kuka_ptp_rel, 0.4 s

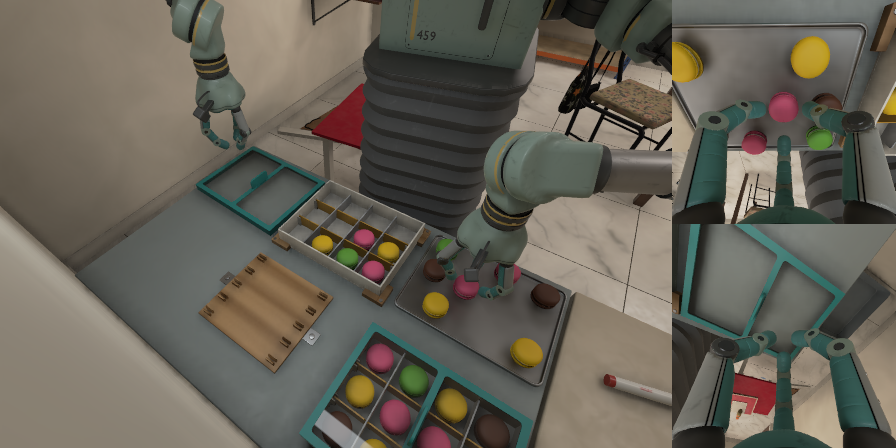R joints 107 83 -116 133 -125 98 -57, 318 -386 119, 0 0 -100, -23 -97 0, 21, tips 0 -19 147, 16 9 146, -16 9 147. L joints 77 39 -92 116 -136 104 -26, 424 155 56, -1 0 -100, 31 -95 0, 48, tips 0 32 147, 28 -16 147, -28 -16 146. Torso joints 465. Base. Camera 801 77 553, -60 -28 -75, -40 92 -2

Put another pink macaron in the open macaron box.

R: GRIP(21.5)
L: PTP_REL {A1 -2.04, A2 -0.27, A3 -0.82, A4 -1.04, A5 -1.46, A6 -1.83, A7 0.47}
L: GRIP(47.3)
